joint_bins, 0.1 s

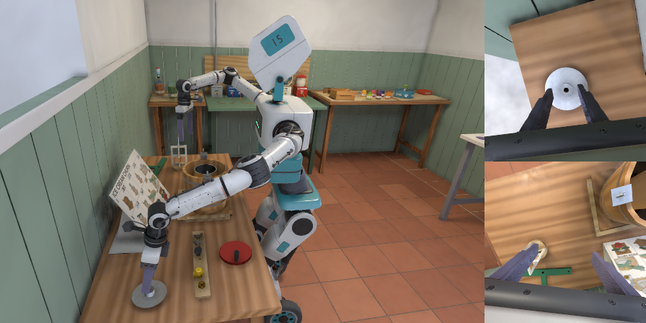R joints 123 39 -119 89 -65 84 -121, 500 -229 270, 0 1 -100, 28 96 0, 112. L joints 93 60 -121 54 111 -57 -12, 546 571 65, 21 0 -98, 0 -100 0, 52. Torso joints 321. Base. Camera 323 1286 823, -8 -90 -42, -100 7 4

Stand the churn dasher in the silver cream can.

126 131 124 118 126 129 119 223 128 128 128 128 128 128 128 103 128 128 128 128
